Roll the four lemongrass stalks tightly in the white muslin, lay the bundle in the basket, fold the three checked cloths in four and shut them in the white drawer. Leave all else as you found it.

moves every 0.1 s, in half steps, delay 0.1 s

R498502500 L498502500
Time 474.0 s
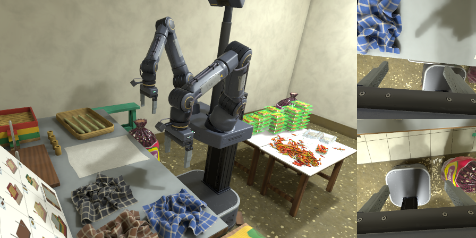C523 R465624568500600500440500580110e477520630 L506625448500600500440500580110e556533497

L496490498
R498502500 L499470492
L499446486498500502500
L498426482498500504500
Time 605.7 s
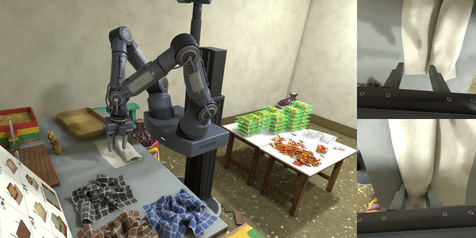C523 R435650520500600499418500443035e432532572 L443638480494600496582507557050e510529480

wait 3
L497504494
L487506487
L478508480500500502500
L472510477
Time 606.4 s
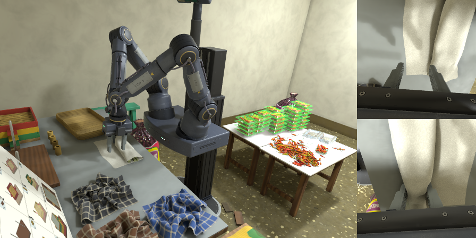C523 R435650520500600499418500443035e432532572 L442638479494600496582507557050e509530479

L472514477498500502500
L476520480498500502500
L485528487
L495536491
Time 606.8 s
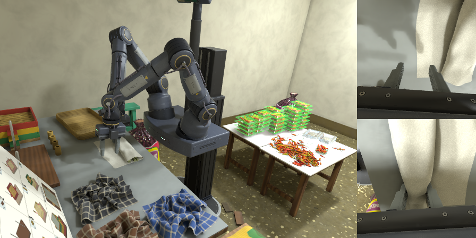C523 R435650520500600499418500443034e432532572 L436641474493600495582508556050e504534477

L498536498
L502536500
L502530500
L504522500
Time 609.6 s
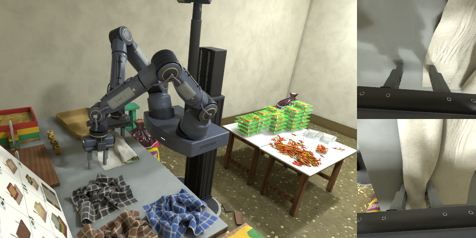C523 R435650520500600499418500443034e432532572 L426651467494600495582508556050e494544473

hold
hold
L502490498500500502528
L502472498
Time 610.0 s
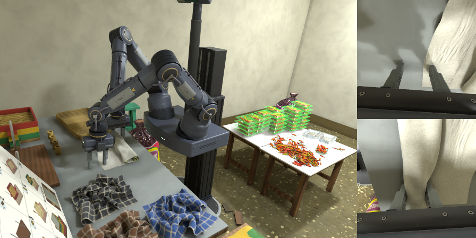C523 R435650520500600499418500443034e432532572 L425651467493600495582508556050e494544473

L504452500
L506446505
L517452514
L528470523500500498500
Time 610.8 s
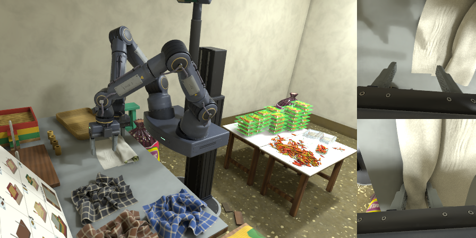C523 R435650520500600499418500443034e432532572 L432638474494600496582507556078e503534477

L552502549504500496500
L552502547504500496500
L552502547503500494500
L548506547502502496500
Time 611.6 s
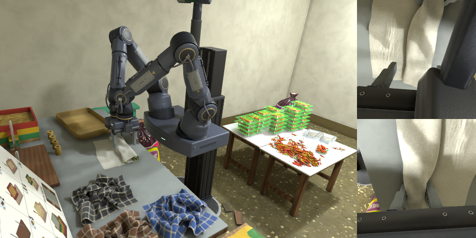C523 R435650520500600499418500443034e432532572 L450641492500600499583501556078e509528482

L504546500
L504532498
L502516498
hold
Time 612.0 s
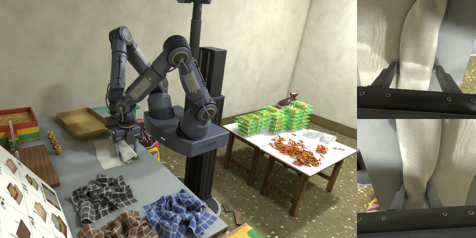C523 R435650520500600499418500443034e432532572 L451650493500600500583500556078e503532481

hold
hold
hold
L504502500500500500496
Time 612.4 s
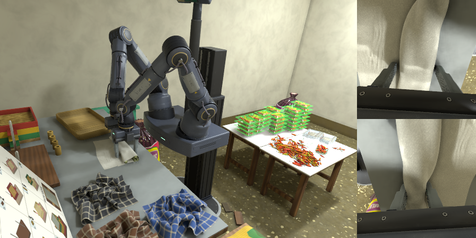C523 R435650520500600499418500443034e432532572 L450651492500600500583500556078e503532481

hold
L506502503
L508500505500500500496
L510500505
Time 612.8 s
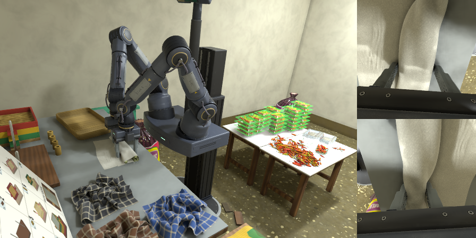C523 R435650520500600499418500443034e432532572 L451651493500600500583500556070e503532481

L510502505500500500496
L508502503
L506502503500500500496
hold
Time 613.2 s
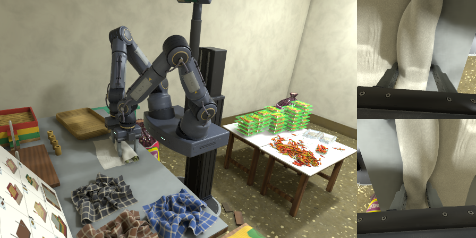C523 R435650520500600499418500443034e432532572 L452651494500600500583500556062e503531482

L504502500500500500496
hold
L504500500500500500496
hold
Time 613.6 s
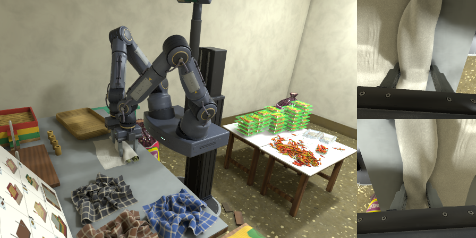C523 R435650520500600499418500443034e432532572 L452651494500600500583500556054e503531482

L504502500500500500496
hold
L502502500500500500496
hold
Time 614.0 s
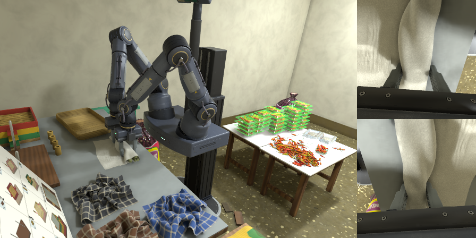C523 R435650520501600499418500443034e432532572 L452651494500600500583500556047e503531482

L502500500500500502496
hold
R502502500500500500505 L504502498500500500496
hold
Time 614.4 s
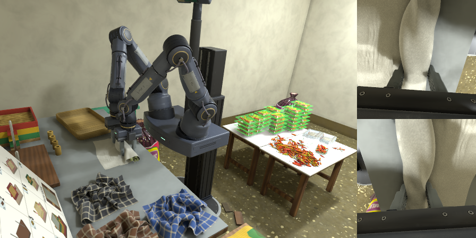C523 R435650520500600499418500443034e432532572 L452651494500600500583500556039e503531482

L502502498500500500496
hold
L502500500500500500496
hold
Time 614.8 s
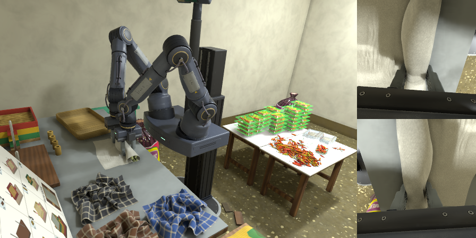C523 R434650520501600499417500444034e432532572 L452651494500600500583500556033e503531482

L502502500
hold
L502502498500500502497
hold
hold
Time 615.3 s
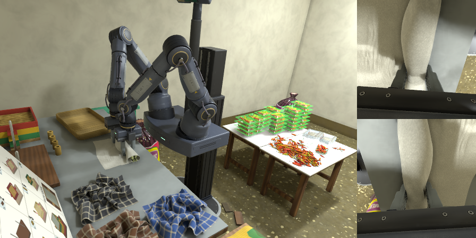C523 R434650520501600499417500444034e432532572 L452651494500600500583500556033e503531482

hold
hold
hold
hold
hold
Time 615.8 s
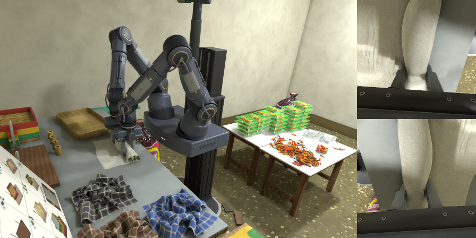C523 R434650520501600499417500444034e432532572 L452651494500600500583500556033e503531482

hold
hold
hold
hold
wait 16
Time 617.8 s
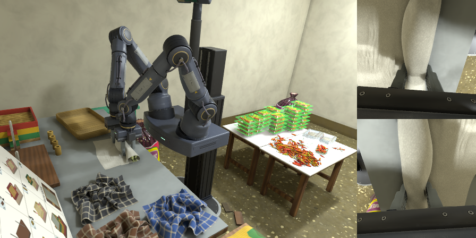C523 R434650520501600499417500444034e432532572 L452651494500600500583500556033e503531482

R504502500502500500500
R504500500504500496500 L504500500505500494500
R504498500509498489500 L504498500509500487500
R502498500514498481500 L502498500514498479500
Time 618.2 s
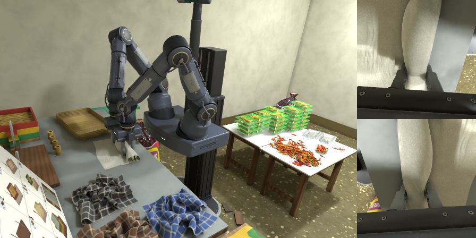C523 R435650520503600501417503444033e432532572 L452651494503600502583497556033e503532481

R504496500518500476507 L502496500516500475500
R506494501519500472500 L504494500519500474500
R506492501519498472500 L504492502519500474500
R504494502519498472500 L504494502519500474500
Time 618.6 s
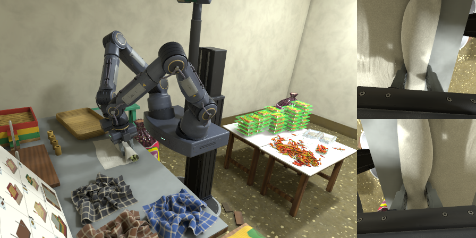C523 R435649520520597513420524446033e425538571 L453649494520597514580476555033e500537476

R504494500519498472500 L504494502519500474500
R506494501519500474500 L504494500519498474500
R506494501519500474500 L504494500519498474500
R504496500519500474500 L504496500519500474500
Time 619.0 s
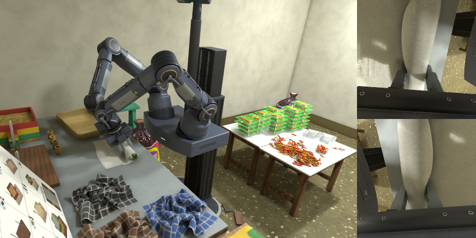C523 R435647521539588526427547450033e419546568 L453648494538589526573453550033e494544473

R504496500519500474500 L504496500519500474500
R504494502519500474500 L504496500519500474500
R504494502519500474500 L506496501519500472500
R504496500519500474500 L506496501517500473500
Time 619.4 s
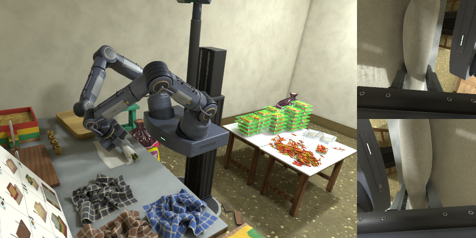C523 R435646521555575537438566458033e414555564 L453646494554575538562434542033e487553470

R504498500519500474500 L506496501519500474500
R504498500517500473500 L504496500516500475500
R504496502516500475500 L504498500516500475500
R504498502512500481500 L504498500512500481500
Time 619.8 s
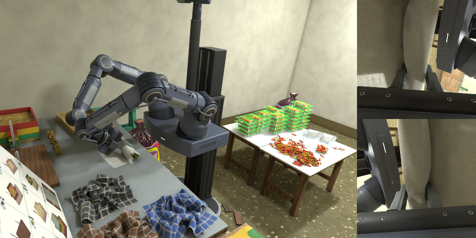C523 R435645521567558546452582467033e411566559 L453645494567558546548419533033e481563469

R504498500507500489500 L506500501509500489500
R504500500505500494500 L504500502505500494500
hold
hold
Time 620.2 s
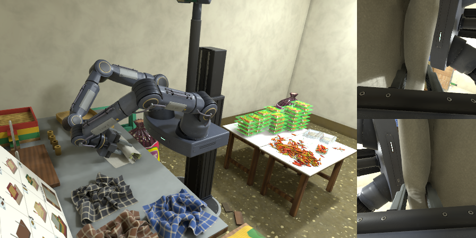C523 R435645521572550549459587472033e410572557 L453645495571550549541413528033e478569469

R504500500
hold
R504502500495500506500 L504502500495500506500
R504504500491500513500 L504502500491500513500
R504504500486498521500 L504504500486500521500
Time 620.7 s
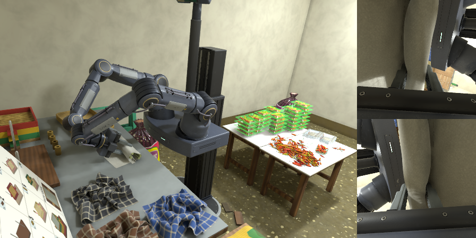C523 R435645521571552548457585470033e410571557 L453645495570553548543415530033e478569469

R504504500484500525500 L504506498483500527500
R504504500481500526500 L504506500481500526500
R502506500481500528500 L502506500481500528500
R502506500481500528500 L502506500481500528500
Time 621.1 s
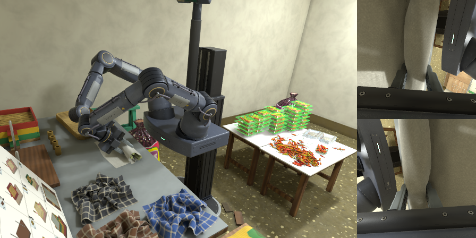C523 R436646521560569541443572460033e412561561 L453646495560569541557428539033e483559470

R502506500481500528500 L504506498481500528500
R502506500481500526500 L504506500481500526500
R502506500481500526500 L502508500481500526500
R504506500481500528500 L502508500481500528500
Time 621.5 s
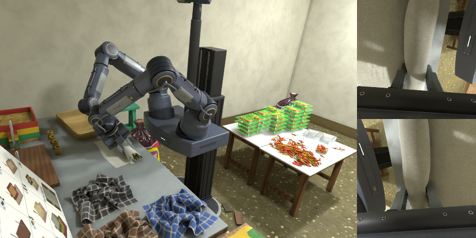C523 R436647521545584530431554452033e416551566 L453647495544585530570447548033e490549471

R504506500481500528500 L502506498481500528500
R502508500481500526500 L504508498481500528500
R502508500481500526500 L504510500481500526500
R502508498483502529500 L504512498481500526500
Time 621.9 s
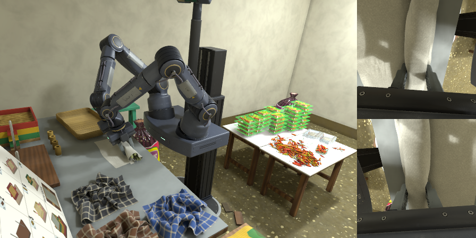C523 R436649521527595518422532446033e421542570 L453648495526595518579468553033e497540474

R502506498483502529500 L504514498481500526500
R502504498481502526500 L506516499481500526500
R500506500484500525500 L506518501482500524500
R500506498488500519490 L508522501486500519500
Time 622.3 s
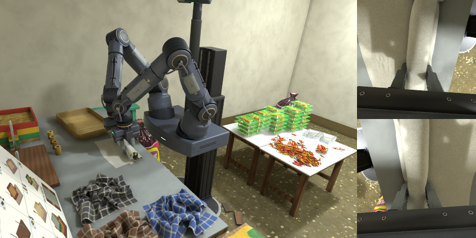C523 R436650521508600505418510444031e428535572 L453648494508600506582491556033e503533479

R500506498493500513508 L508524503491500513500
hold
R500504498
R500506498498502502503
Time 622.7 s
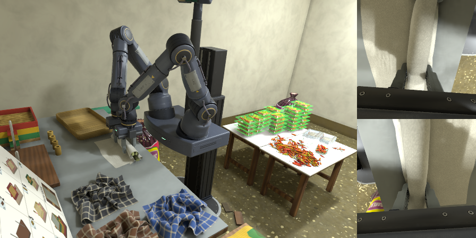C523 R436650521501600500418501443025e433532572 L453649495500600501583500556033e505530482

hold
hold
hold
L504502500
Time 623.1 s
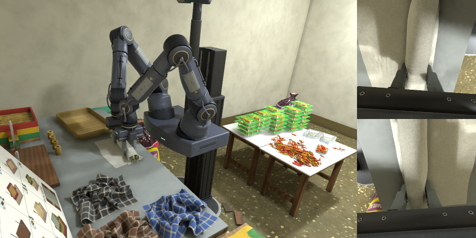C523 R436651521500600500418500443031e433532572 L453651495500600500583500556033e504531483

hold
hold
hold
R502502500
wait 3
R502502500
R500502500
hold
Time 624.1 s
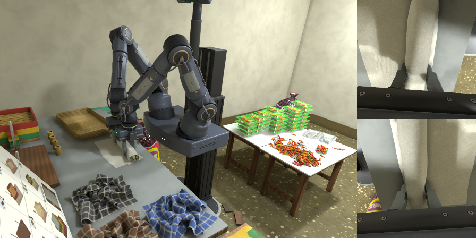C523 R436651521500600500418500443031e433532572 L453651495500600500583500556033e504531482

hold
L502500500
hold
hold
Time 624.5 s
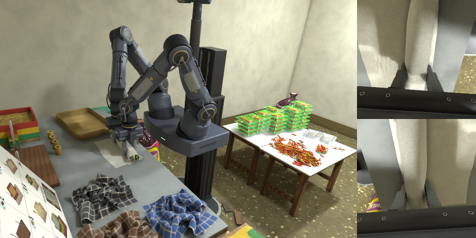C523 R435651521500600500418500443031e433532572 L453651495500600500583500556033e504531482

hold
L504502500500500500513
hold
hold
hold
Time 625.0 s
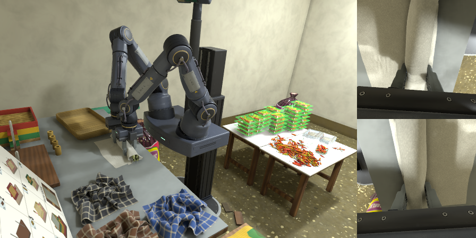C523 R435651521500600500418500443031e433532572 L453651495500600500583500556033e504531483

hold
hold
hold
hold
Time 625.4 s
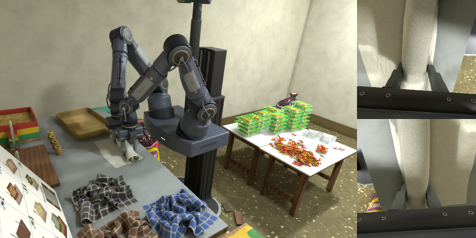C523 R435651521500600500418500443031e433532572 L454651495500600500583500556046e504531483

hold
hold
L502474500
L502448498
R504502500 L504436498
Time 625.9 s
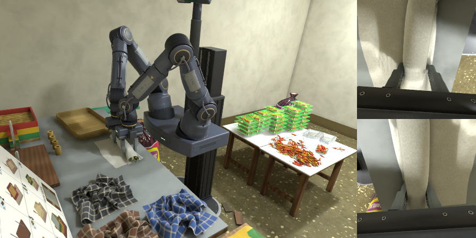C523 R435651521500600500418500443031e433532572 L453647495500600500583500556046e505530483

L504442500
L502462500
hold
hold
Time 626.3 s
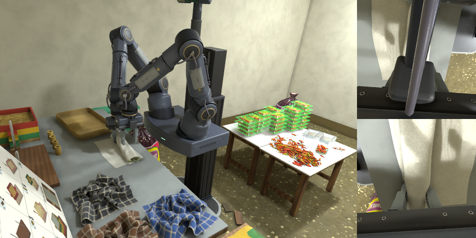C523 R435651521500600500418500443031e433532572 L453637495500600500583500556046e513526485

hold
L496504496505498494496
L487504489509498489500
L477504484514500481500
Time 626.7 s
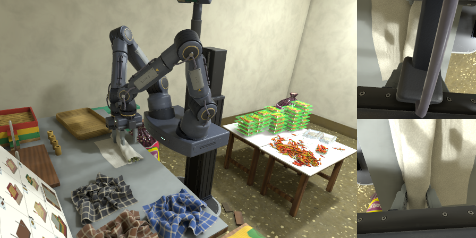C523 R435651521500600500418500443031e433532572 L453637494503600502582497557046e513526484

L472504481516502475500
L470504479517500473496
L468504479519500474496
L470504477518500476496
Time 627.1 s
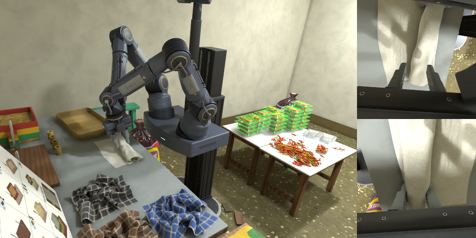C523 R435651521500600500418500443031e433532572 L446638490520597513580476555038e503534478

L470504477518500476496
L470502479516500475496
L469504483517500473496
L471506489516500475496
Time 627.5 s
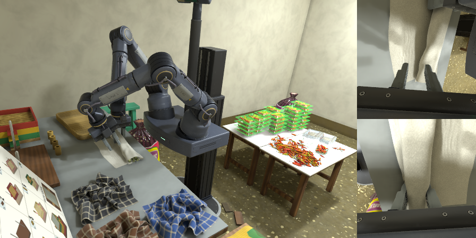C523 R435651521500600500418500443031e433532572 L439638486537589526574455550030e490546474

L472510497516500477496
L470518517512500481496
L471526535507500487496
L476526538505500492496
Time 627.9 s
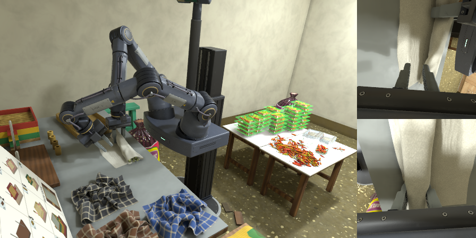C523 R435651521500600500418500443031e433532572 L432640487551579535565439545022e478561475

L487518527504500496496
L497510516502500498496
L501504506500500500496
L504502500500500500496
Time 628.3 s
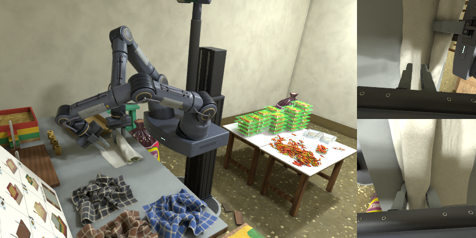C523 R435651521500600500418500443031e433532572 L428644492553576536563435543014e472567478

L504502498500500502496
L506502501500500502497
L506500501500500500497
hold
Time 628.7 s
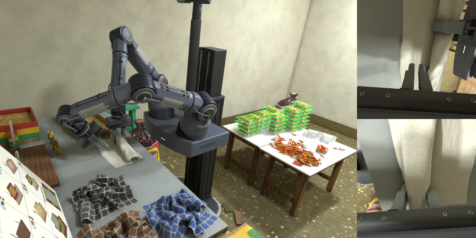C523 R435651521500600500418500443031e433532572 L429644492553577536563436543004e472567478

L504502500500500500497
R502502500500500500508 L504502500
R502500500
hold
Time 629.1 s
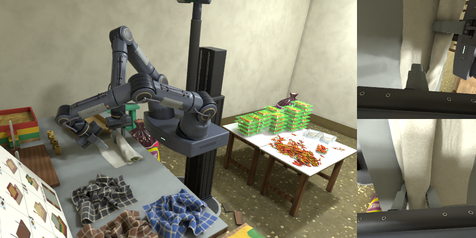C523 R435651521500600500418500443032e433532572 L428644492553577536563436543000e472567478

R504498498
R504500498
R507500495
R509502491
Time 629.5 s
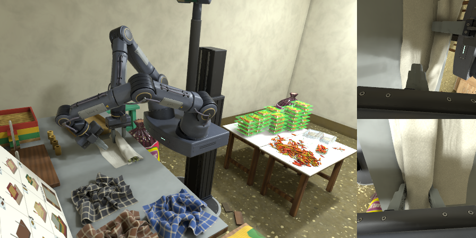C523 R435650521500600500418500443039e433532572 L428644492553577536563436543000e472567478

R514502483
R518502480
R520502480
R518502480
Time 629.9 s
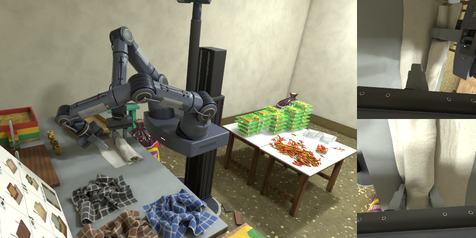C523 R438651517500600500418500443039e434532570 L428644492553577536563436543000e472567478

R518500480
R518500478
R518502478
R516502477
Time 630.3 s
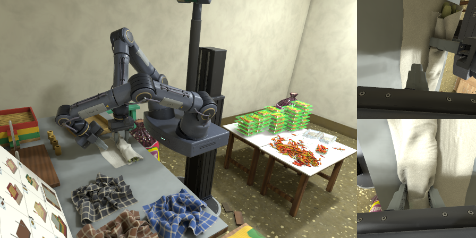C523 R441650513500600500417500444039e435533566 L428644492553577536563436543000e472567478

R518502478
R518502480
R518502482
R516500479
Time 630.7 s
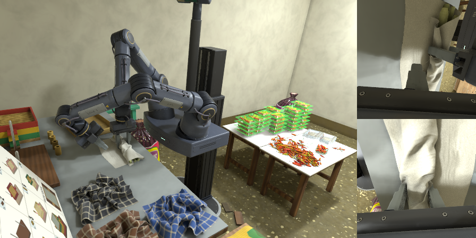C523 R444651509500600500418500443039e437534563 L428644492553577536563436543000e472567478

R511500485
R509502491
hold
R504502496
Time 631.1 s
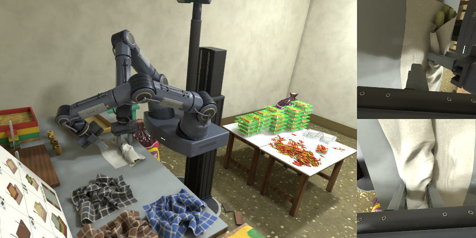C523 R446651506500600500418500443039e438535561 L428644492553577536563436543000e472567478

hold
hold
hold
R502500500500500502508 L506506503
L508512503
